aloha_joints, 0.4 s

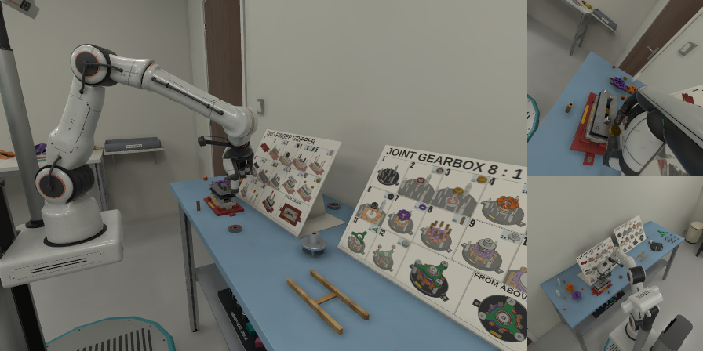R joints 27 19 99 13 89 -142, 557 -97 71, 2 3 -100, 27 96 3, 14, tips 24 40 155, 26 87 156, 9 63 99, -14 59 88, -31 58 79. Torso joints 417. Base. Camera 232 -1001 387, 43 86 -26, 89 -45 -1
[0.463, 0.323, 1.721, 0.231, 1.561, -2.481, 0.10, 0.024, 0.040, 0.155, 0.026, 0.087, 0.156, 0.009, 0.063, 0.099, -0.014, 0.059, 0.088, -0.031, 0.058, 0.079, 0.417, 0.000, 0.000, 0.000]

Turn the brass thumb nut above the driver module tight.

[0.463, 0.321, 1.723, 0.232, 1.559, -2.480, 0.04, 0.008, 0.046, 0.154, 0.040, 0.081, 0.156, 0.009, 0.063, 0.099, -0.014, 0.059, 0.088, -0.031, 0.058, 0.079, 0.417, 0.000, 0.000, 0.000]
